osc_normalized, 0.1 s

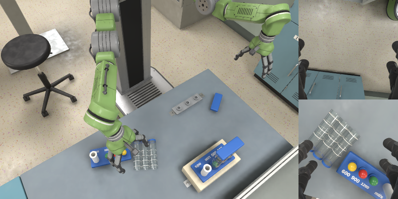R 598 -443 98, 22 16 -96, 20 -97 -11, 105, tips 19 -61 147, 18 61 147, -18 60 147, -18 -61 147. L 574 239 97, 3 -2 -100, -100 -7 -3, 126, tips 18 74 147, 18 -74 147, -18 -74 147, -18 74 147. Camera 863 -557 867, -45 33 -83, 59 81 0

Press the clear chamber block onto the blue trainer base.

[0.023, 0.014, -0.014, -0.017, 0.030, -0.098, -0.68, 0.000, 0.000, 0.000, 0.000, 0.000, 0.000, 0.000, 0.000, 0.000, 0.000, 0.000, 0.000, 0.000, 0.000, 0.000, 0.000, 0.000, 0.000, -1.00, 0.000, 0.000, 0.000, 0.000, 0.000, 0.000, 0.000, 0.000, 0.000, 0.000, 0.000, 0.000]
